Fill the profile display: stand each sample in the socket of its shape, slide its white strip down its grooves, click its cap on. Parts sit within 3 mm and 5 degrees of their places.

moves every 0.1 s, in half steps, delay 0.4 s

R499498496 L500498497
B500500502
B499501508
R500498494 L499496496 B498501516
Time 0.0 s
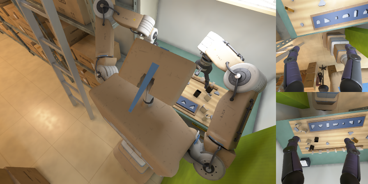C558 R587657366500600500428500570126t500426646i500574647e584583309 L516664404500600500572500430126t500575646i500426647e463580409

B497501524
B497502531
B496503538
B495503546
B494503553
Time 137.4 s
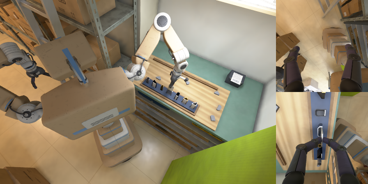C558 R565705389498600498442497418000t500493645i500507646e534603420 L345682380500600500589500545126t500575646i500426647e316608335

hold
hold
hold
R500510497
R500522497
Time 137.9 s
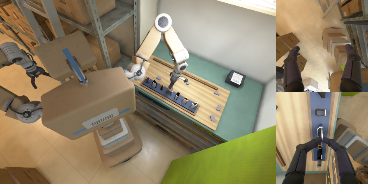C558 R565707389498600498442497418000t500493645i500507646e535605421 L345682380500600500589500545126t500575646i500426647e316608335

R499530499500500503500
R499536499t500510495i500484492
R500530497t500503499i500494498
R500522497500502500500t500499500i500501500
R500512497t500497500i500503500
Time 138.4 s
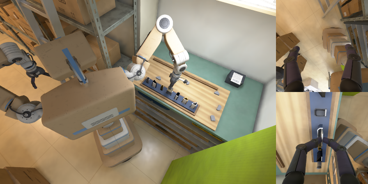C558 R566712389497600498442497418000t500493645i500507646e538607421 L344682380500600500589500545126t500575646i500426647e316608335

R499504499t500495500i500505500
Rt500493500i500506500
Rt500495500
hold
hold
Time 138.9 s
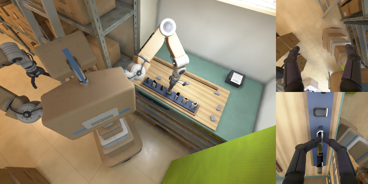C558 R566718389497600498442496419002t500491645i500510646e541611421 L345682380500600500589500545126t500575646i500426647e316608335

hold
R504482502t500496501i500504500
R510466510e479476501
R524464535i500503500e474474502
R541474558t500499500
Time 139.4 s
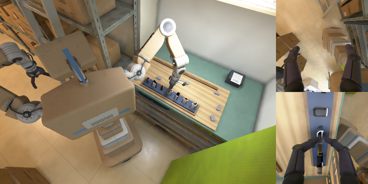C558 R566718389497600498442496419013t500485645i500515646e541611421 L345682380500600500589500545126t500575646i500426647e316608335

R553488574
R557500578501498499500
R557506578
R557510578503500497500
R556510577
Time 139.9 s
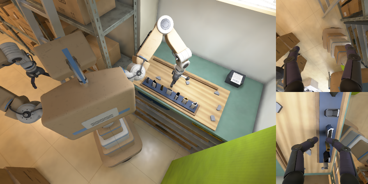C558 R573711399497600497442496419020t500481646i500518647e537607421 L344682380500600500589500545126t500575646i500426647e316608335

R556510577504500496500
R557510578
R556510577
R556510577503500497500
R553510574
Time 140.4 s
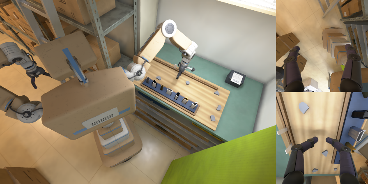C558 R588714421498600498442497419020t500481646i500518647e542612421 L345682380500600500589500545126t500575646i500426647e316608335

R548510565503500497500
R539508554
R530504538503500497500
R520502525
R510500510
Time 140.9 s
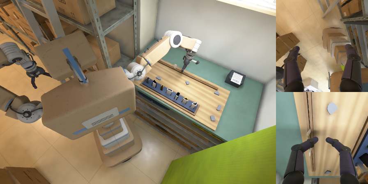C558 R604718443499600499442498418020t500481646i500518647e555628416 L345682380500600500589500545126t500575646i500426647e315608335

hold
hold
hold
R497506497
R497516497t500505500i500495500
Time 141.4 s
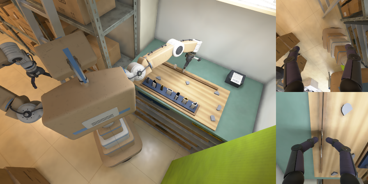C558 R609719450500600500442500419020t500481646i500518647e559638414 L345682380500600500589500545126t500575646i500426647e315608335

R500520497
R500518497t500505500i500495500
R499512496t500505500i500495500
R499504496t500505500i500495500
Rt500505500i500495500
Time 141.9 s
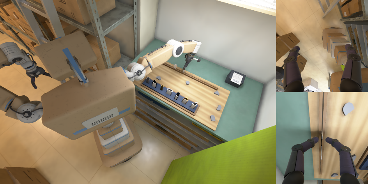C558 R609722450500600500442500418016t500484646i500517647e559639414 L345682380500600500589500545126t500575646i500426647e315608335

Rt500505500i500495500
Rt500505500i500495500
Rt500502499i500496499
Rt500507496i500488494
Rt500512493i500480489
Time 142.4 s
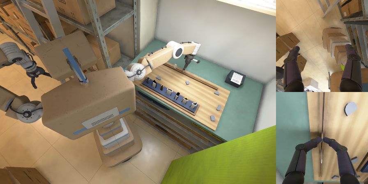C558 R609725450500600500442500418002t500491646i500510647e559642414 L345682380500600500589500545126t500575646i500426647e315608335

Rt500515492i500478488
hold
R496496496
hold
hold
hold
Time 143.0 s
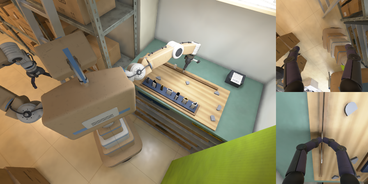C558 R609725450500600500442500418000t500493645i500507646e559642414 L345682380500600500589500545126t500575646i500426647e315608335

R497474497
R496450496
R495420494
R489402488
R468406469
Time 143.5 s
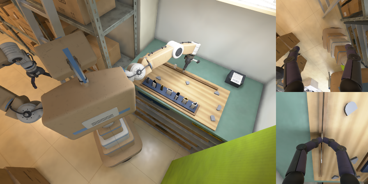C558 R609725450500600500442500418000t500494645i500507646e559642414 L345682380500600500589500545126t500575646i500426647e315608335

R446418449
R430438434
R420460430e425416516
R416474425497500503500e422432516
R415482424496500504500e427450516
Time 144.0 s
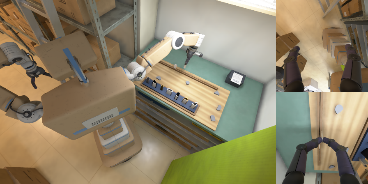C558 R605703446500600501442501418000t500494645i500507646e555624414 L345682380500600500589500545126t500575646i500426647e315608335

R416488422
R416490422
R413492422496498504500
R415494424
R415500421
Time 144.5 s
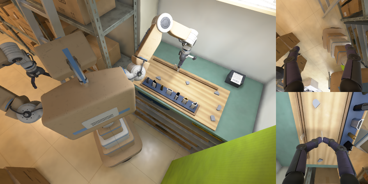C558 R584695428500600500442501419000t500494645i500507646e534601418 L345682380500600500589500545126t500575646i500426647e316608335

R419510425e457490507
R431524436494500503500e476500509
R448536450
R470538468
R485532484
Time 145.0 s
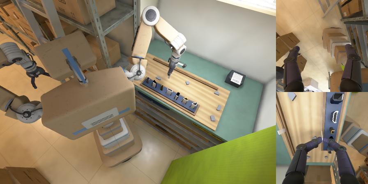C558 R561694408499600500442499419000t500494645i500507646e517595422 L344682380500600500589500545126t500575646i500426647e316608335

R496518493
hold
hold
hold
hold
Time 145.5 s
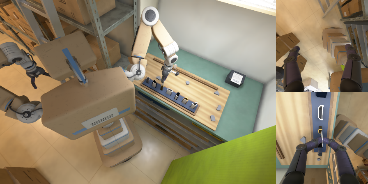C558 R551703399498600497442497419000t500494645i500507646e517597424 L345682380500600500589500545126t500575646i500426647e316608335

hold
R501500499
hold
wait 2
R500498497
R500502497500498500500
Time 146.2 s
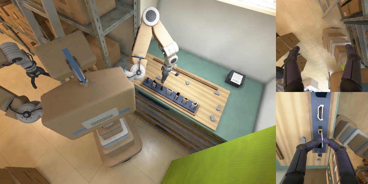C558 R551704399498600497442496419000t500494645i500507646e517598424 L344682380500600500589500545126t500575646i500426647e316608335

R499504499
R499506499
R500506497
R500506497
R500506497
R500506497
R500504497
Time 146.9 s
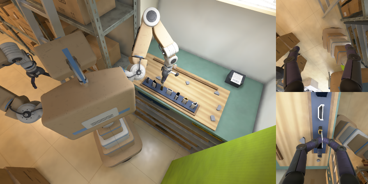C558 R551705399498600497443496418000t500494645i500507646e518599425 L344682380500600500589500545126t500575646i500426647e316608335

hold
hold
hold
R499508499
R500522497
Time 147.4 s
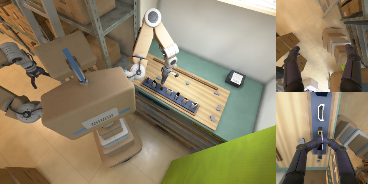C558 R552707399498600497443496418000t500494645i500507646e520600426 L344682380500600500589500545126t500575646i500426647e316608335

R500532497501500501500
R501534499t500510495i500483491 L500498497
R500530497t500504499i500494498
R500522497t500499500i500501500
R500512497t500497500i500503500
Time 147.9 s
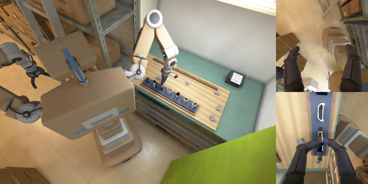C558 R551712399497600497443496418000t500494645i500507646e524603427 L344682380500600500589500545126t500575646i500426647e316608335

R500504497t500495499i500505499
Rt500493500i500506500
hold
hold
Ri500501500
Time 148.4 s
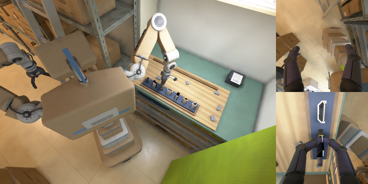C558 R552718399497600497443496418002t500491646i500510647e528607428 L344682380500600500589500545126t500575646i500426647e316608335

R499496499t500496500i500504500
R503482503
R508466512
R523464536
R538470561
R549484578e492496500
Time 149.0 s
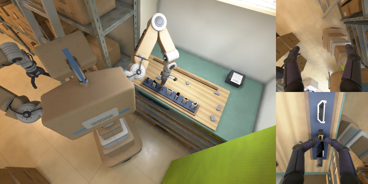C558 R552718399497600497443496418015t500484646i500515646e528607428 L344682380500600500589500545126t500575646i500426647e316608335

R553496582501500499500
R553504582504500499500
R554506584
R553506582503500497500
R554506584
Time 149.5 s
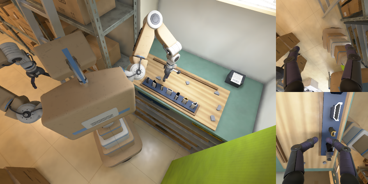C558 R561711414497600497443496418021t500481646i500519647e523604428 L344682380500600500589500545126t500575646i500426647e316608335

R551506584503500497500
R551506584
R550506579504502496500
R550506577
R543508566
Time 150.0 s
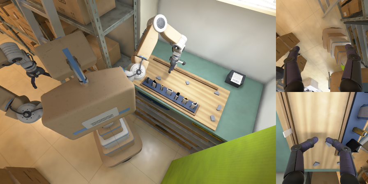C558 R575713438498600498443497418021t500481646i500519647e532611428 L344682380500600500589500545126t500575646i500426647e316608335

R537510553
R524514535
R514516517
R505510506
hold
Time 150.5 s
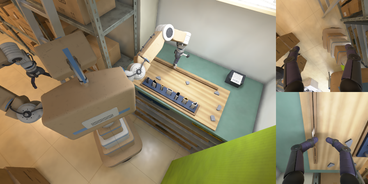C558 R587716457499600499442499419021t500481646i500519647e542622426 L344682380500600500589500545126t500575646i500426647e315608335

hold
hold
hold
hold
R497496497
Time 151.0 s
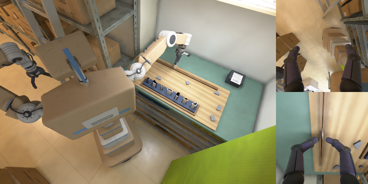C558 R591719463500600500442500419021t500481646i500519647e547629425 L344682380500600500589500545126t500575646i500426647e315608335

hold
hold
R497496497
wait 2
R499506496
R499516496t500505500i500495500
R499520496
R499518499t500505500i500495500
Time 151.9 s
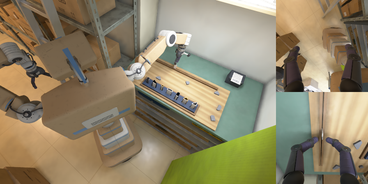C558 R591719463500600500442500418021t500481646i500519647e547629426 L344682380500600500589500545126t500575646i500426647e315608335

R499512496t500505500i500495500
R499506496t500505500i500495500
Rt500505500i500495500
Rt500505500i500495500
Rt500505500i500495500
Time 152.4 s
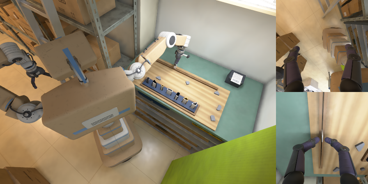C558 R591724463500600500442500418012t500486646i500514647e547632426 L345682380500600500589500545126t500575646i500426647e315608335

Rt500501500i500498500
Rt500505497i500490495
Rt500510494i500482490
R497494497t500515492i500478487
R497480497t500514493i500479489
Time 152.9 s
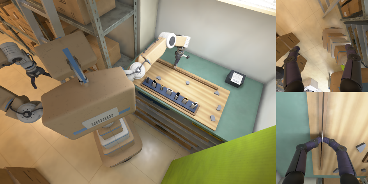C558 R591725463500600500442500418000t500492647i500509648e547633426 L344682380500600500589500545126t500575646i500426647e315608335

R500462497
R499438496
R499422496
R497422497
R497434497
R499450496500500500500
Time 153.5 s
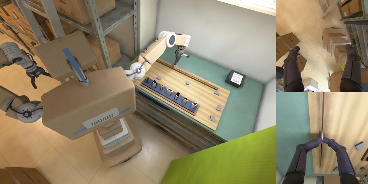C558 R591720463500600500442500419000t500493645i500507646e546628426 L344682380500600500589500545126t500575646i500426647e315608335

R499466496
R499480496
hold
hold
hold
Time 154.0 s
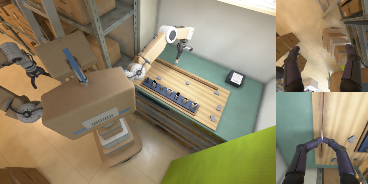C558 R591703463500600500442500419000t500493645i500507646e545619423 L344682380500600500589500545126t500575646i500426647e316608335

B497502504
B488507517
B476512534
B466517549
B459521558
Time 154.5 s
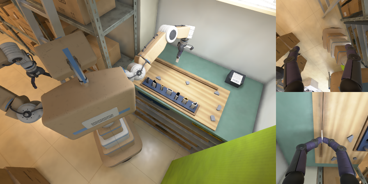C558 R590702464500600500442500418000t500493645i500507646e545619422 L344682379500600500589500545126t500575646i500426647e315608334

B456522563
R500500500 B457521561
B463518552
B472514539
B486508520
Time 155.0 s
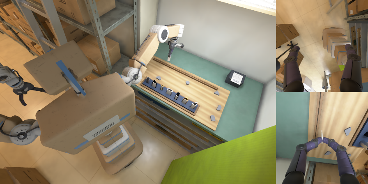C558 R565701468500600500458500409000t500493645i500507646e528619420 L339682340500600500579500561126t500575646i500426647e319608290

hold
hold
hold
hold
hold
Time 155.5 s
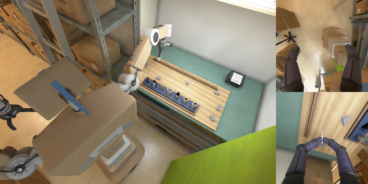C558 R549701468500600500469500405000t500493645i500507646e518620417 L340682315500600500572500570126t500575646i500426647e326608265

hold
hold
hold
hold
R499494493
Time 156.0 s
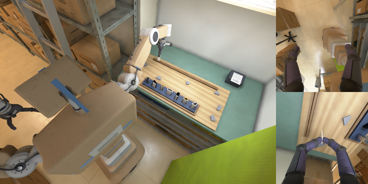C558 R549702469500600500469500405000t500493645i500507646e518619417 L340682315500600500572500570126t500575646i500426647e326608264

R492484483500502500500
R484474468500504500500
R469476441499508501500
R457480417499512501500
R451482404497516500500
